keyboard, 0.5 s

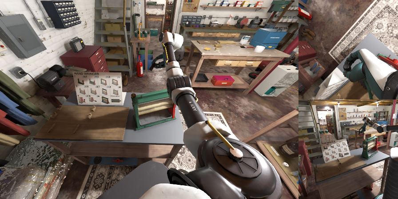R 44 350 726, -85 50 16, 52 80 29, 20, tips 14 30 124, 24 64 125, 6 66 125, -10 43 56, -22 42 51. Base. Head -35 43. Camera 674, 1 71 70, 100 -2 0

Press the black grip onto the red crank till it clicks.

> s1 x15 thumb 1 1 -1 B -11 -7 -6.4
